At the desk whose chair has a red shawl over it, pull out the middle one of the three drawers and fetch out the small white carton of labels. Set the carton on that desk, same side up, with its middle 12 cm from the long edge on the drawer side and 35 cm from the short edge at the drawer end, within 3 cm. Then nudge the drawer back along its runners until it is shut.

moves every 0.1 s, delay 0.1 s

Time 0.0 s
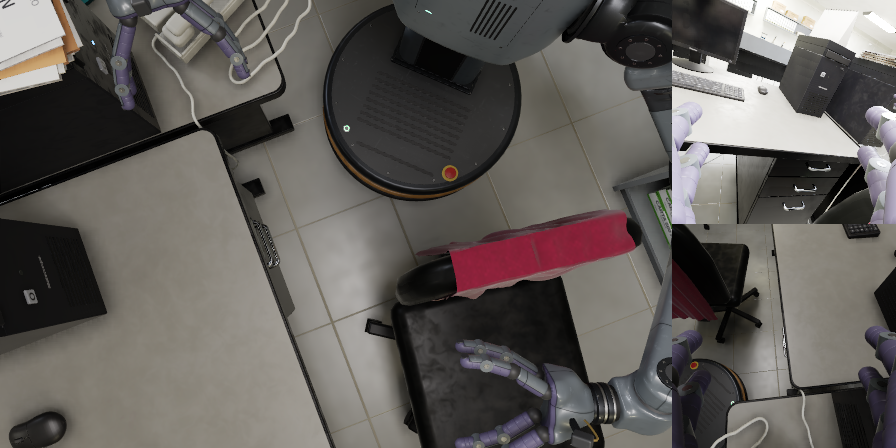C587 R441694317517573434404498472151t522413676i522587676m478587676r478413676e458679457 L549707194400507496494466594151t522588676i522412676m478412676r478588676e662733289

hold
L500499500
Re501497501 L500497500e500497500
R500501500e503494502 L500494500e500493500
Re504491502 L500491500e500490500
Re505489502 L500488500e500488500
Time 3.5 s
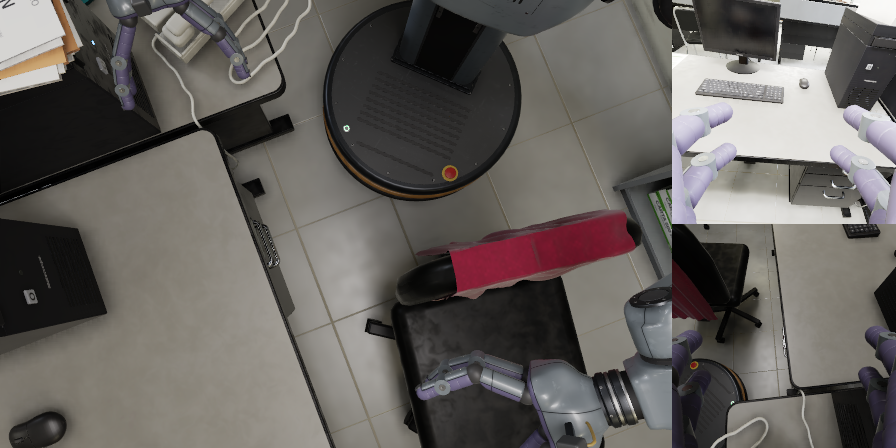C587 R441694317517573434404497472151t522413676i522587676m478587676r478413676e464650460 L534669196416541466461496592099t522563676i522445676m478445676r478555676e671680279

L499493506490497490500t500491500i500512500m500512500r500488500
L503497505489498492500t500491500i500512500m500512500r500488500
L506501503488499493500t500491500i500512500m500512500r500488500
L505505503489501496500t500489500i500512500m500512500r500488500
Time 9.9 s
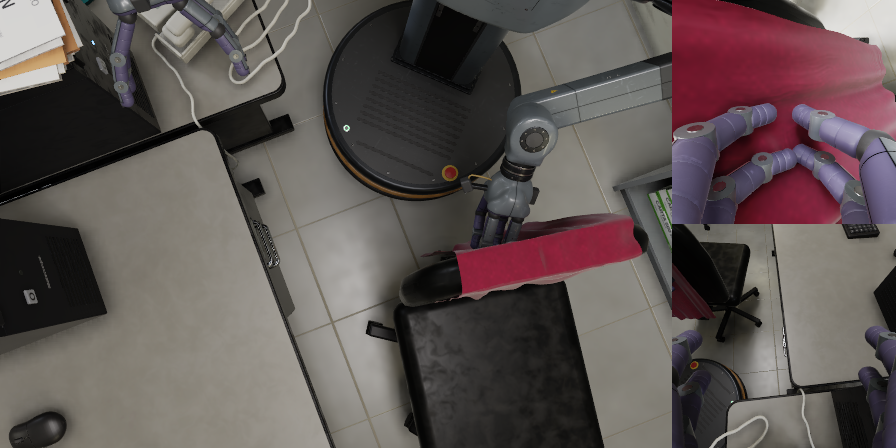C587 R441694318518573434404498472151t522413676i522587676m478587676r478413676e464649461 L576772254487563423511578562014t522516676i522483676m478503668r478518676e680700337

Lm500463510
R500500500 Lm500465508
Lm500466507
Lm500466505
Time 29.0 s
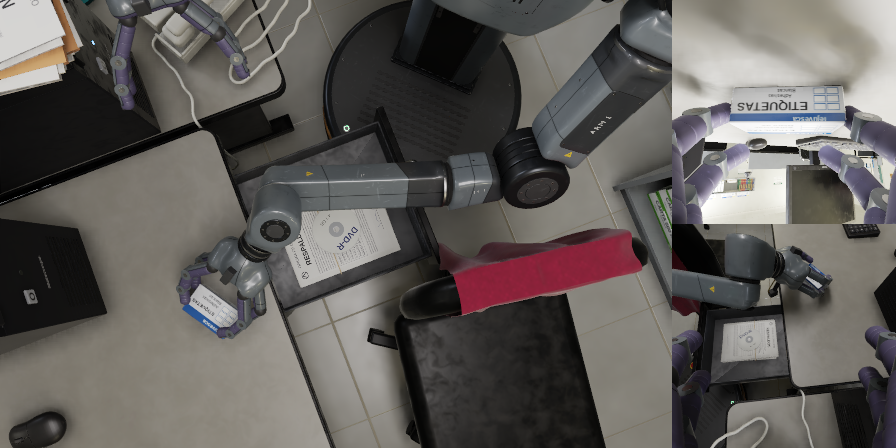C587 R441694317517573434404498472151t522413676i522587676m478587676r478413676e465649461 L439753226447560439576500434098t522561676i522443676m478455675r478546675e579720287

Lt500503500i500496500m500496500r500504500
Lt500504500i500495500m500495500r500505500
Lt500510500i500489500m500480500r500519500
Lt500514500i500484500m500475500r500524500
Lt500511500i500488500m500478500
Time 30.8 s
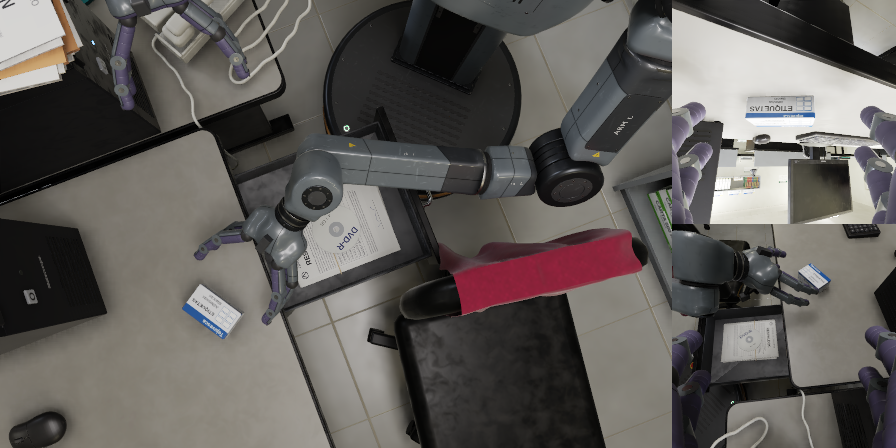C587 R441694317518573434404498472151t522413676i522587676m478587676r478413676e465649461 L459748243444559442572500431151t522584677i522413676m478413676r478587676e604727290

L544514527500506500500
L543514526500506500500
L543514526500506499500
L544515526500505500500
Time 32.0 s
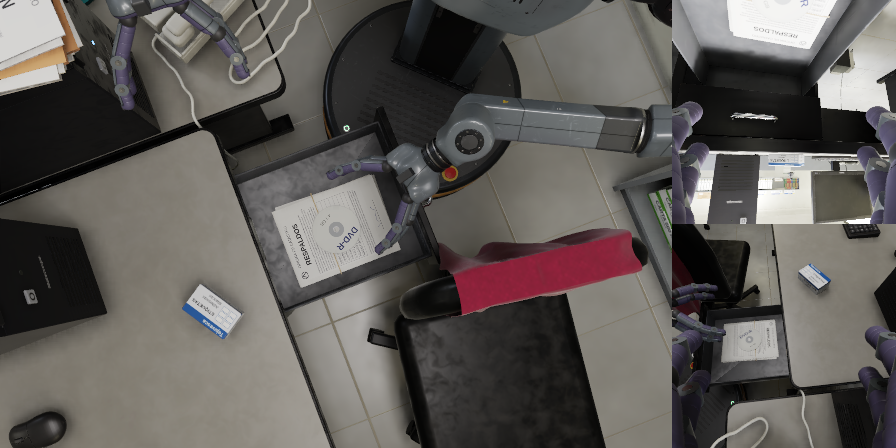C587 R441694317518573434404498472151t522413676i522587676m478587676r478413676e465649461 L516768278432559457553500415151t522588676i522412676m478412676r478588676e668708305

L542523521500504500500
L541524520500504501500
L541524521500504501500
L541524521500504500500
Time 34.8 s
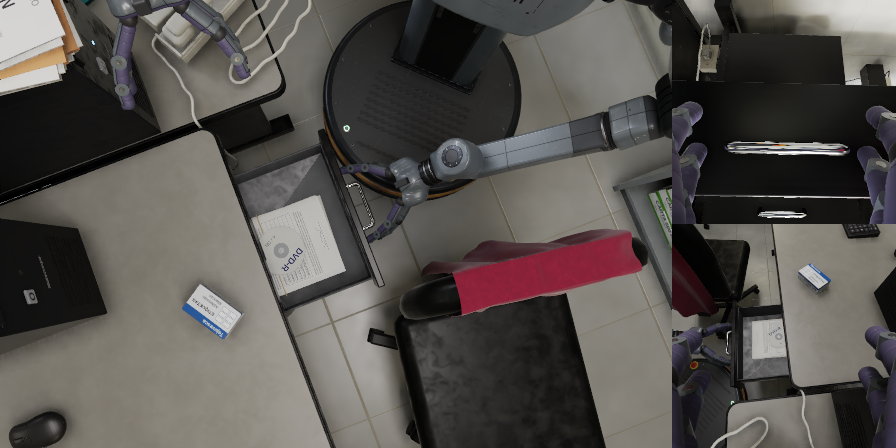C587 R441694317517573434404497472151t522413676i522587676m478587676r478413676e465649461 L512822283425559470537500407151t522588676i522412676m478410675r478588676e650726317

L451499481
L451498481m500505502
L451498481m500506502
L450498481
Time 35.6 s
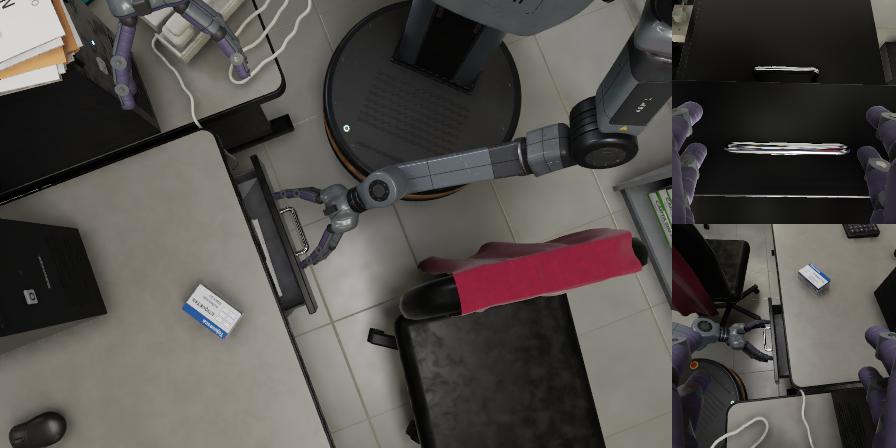C587 R441694317517573434404497472151t522413676i522587676m478587676r478413676e465649461 L470822267425558470537500407151t522588676i522412676m478411675r478588676e609734305

L470498488m500508503
L478498490m500508503
L482499492
L484499493m500509504
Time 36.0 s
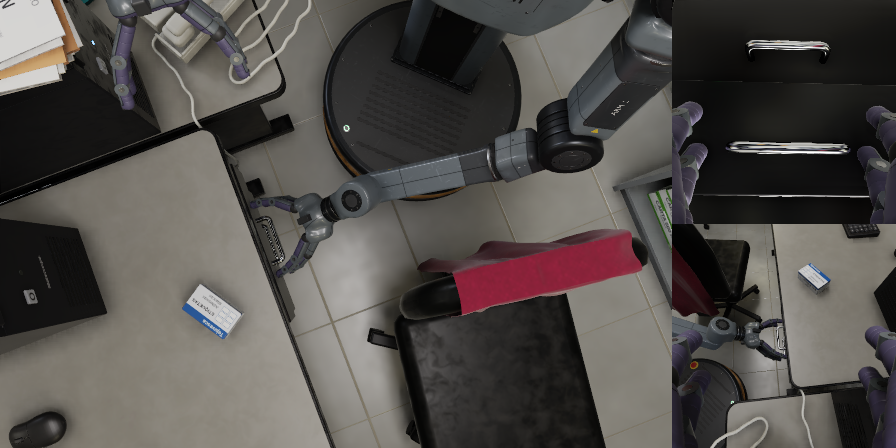C587 R441694317517573434404497472151t522413676i522587676m478587676r478413676e465649461 L459822263425559469537500407151t522588676i522412676m478411675r478588676e599733304

L485498493
L488498494m500510504
hold
hold
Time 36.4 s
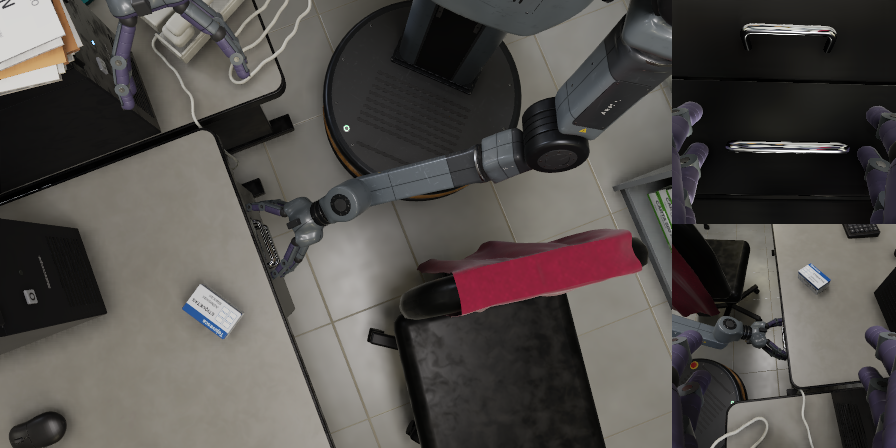C587 R441694317517573434404498472151t522413676i522587676m478587676r478413676e465649461 L454822261425558469538500407151t522588676i522412676m478412676r478588676e594733304

L500499498
L506498501
L514497504
L525494508m500499500e530500491
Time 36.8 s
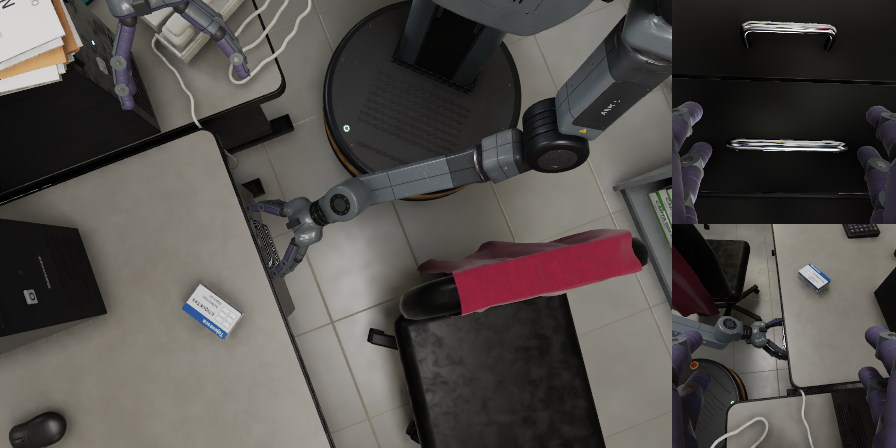C587 R441694317517573434404498472151t522413676i522587676m478587676r478413676e465649461 L456821261425559468539500408151t522588676i522412676m478419678r478588676e598733304

L531489511m500494498
L533483512m500493497
L533478513m500495498
L531473512
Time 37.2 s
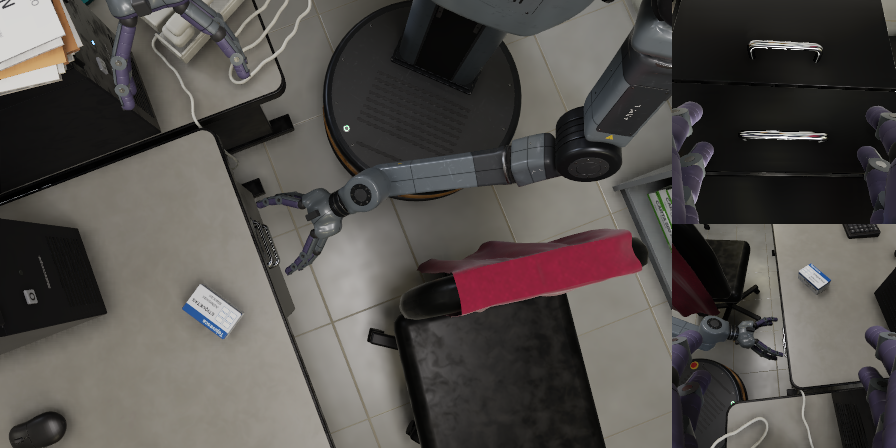C587 R441694317518573434404498472151t522413676i522587676m478587676r478413676e465649461 L469815266426559467540500408151t522588676i522412676m478414677r478588676e616731299

L529470511
L527469510
L524472510
L518479507
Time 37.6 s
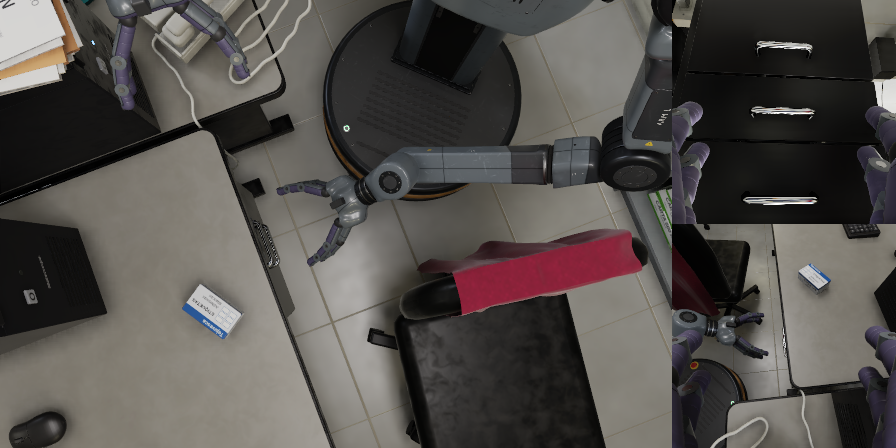C587 R441694317518573434404498472151t522413676i522587676m478587676r478413676e465649461 L482802271426559468540500408151t522588676i522412676m478412676r478588676e632726295

L511486504
L505493501
hold
hold
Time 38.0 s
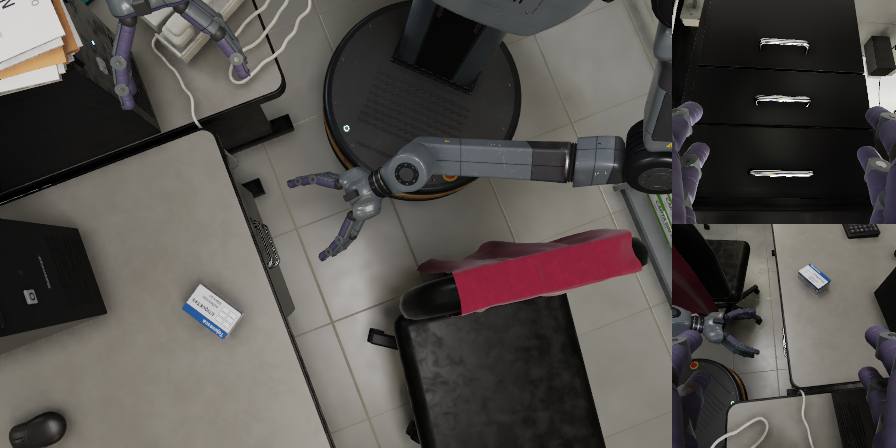C587 R441694317517573434404498472151t522413676i522587676m478587676r478413676e465649461 L486797273426559468540500408151t522588676i522412676m478412676r478588676e636724294

L500500500
hold
hold
hold
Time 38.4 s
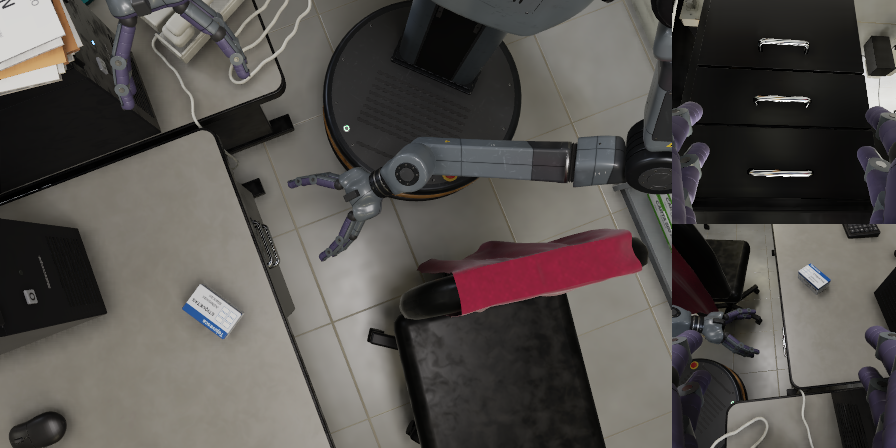C587 R441694317517573434404498472151t522413676i522587676m478587676r478413676e465649461 L486797273426559467540500408151t522588676i522412676m478412676r478588676e636724294

hold
hold
hold
hold
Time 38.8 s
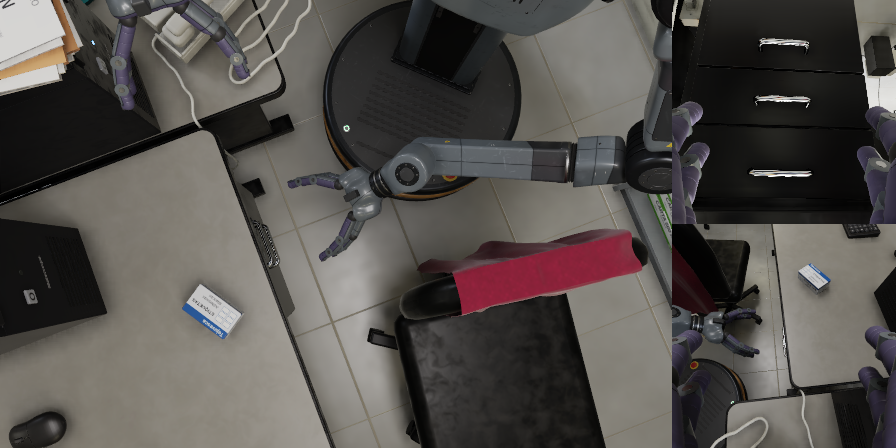C587 R441694317517573434404498472151t522413676i522587676m478587676r478413676e465649461 L486797273426559467540500408151t522588676i522412676m478412676r478588676e636724294

done
